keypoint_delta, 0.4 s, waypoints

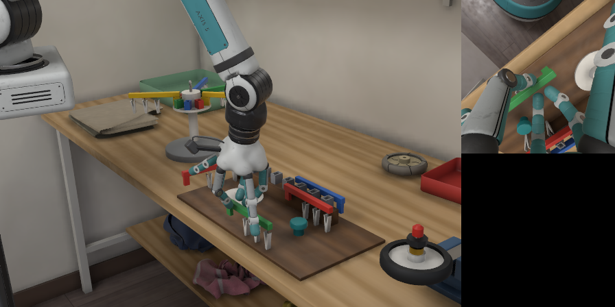R -13 530 1097, -13 97 19, 83 0 56, 20, tips 0 -18 146, 113 -37 129, 11 14 147, -11 15 147, -111 -36 131. Base. Camera 1387, -2 36 93, 100 5 0

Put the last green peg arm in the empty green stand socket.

R500506500504499502497499497t500500500i499500501m499500500r500500500l498499498 B500500500
